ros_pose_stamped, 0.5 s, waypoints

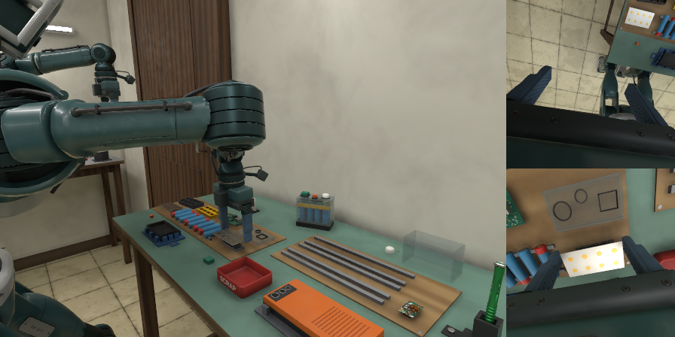R 451 -183 36, 4 -1 -100, 0 -100 1, 90. L 318 340 315, 0 0 -100, 0 -100 0, 110. Base. Camera 47 -775 347, 61 77 -21, 78 -62 -3
right_pose: {position: {x: 0.4509, y: -0.1831, z: 0.0355}, orientation: {x: 1.000, y: -0.001, z: 0.018, w: 0.003}}
right_gripper: {position: 0.0899}
left_pose: {position: {x: 0.3180, y: 0.3404, z: 0.3153}, orientation: {x: 1.000, y: 0.000, z: 0.000, w: 0.000}}
left_gripper: {position: 0.1100}
base: {forward: 0.0000, left: 0.0000, turn_left: 0.000}

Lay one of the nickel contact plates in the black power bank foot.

right_pose: {position: {x: 0.3636, y: -0.0327, z: 0.0754}, orientation: {x: 0.985, y: 0.002, z: 0.174, w: 0.000}}
right_gripper: {position: 0.0860}
left_pose: {position: {x: 0.3180, y: 0.3405, z: 0.3153}, orientation: {x: 1.000, y: 0.000, z: 0.000, w: 0.000}}
base: {forward: -0.0001, left: -0.0001, turn_left: 0.000}
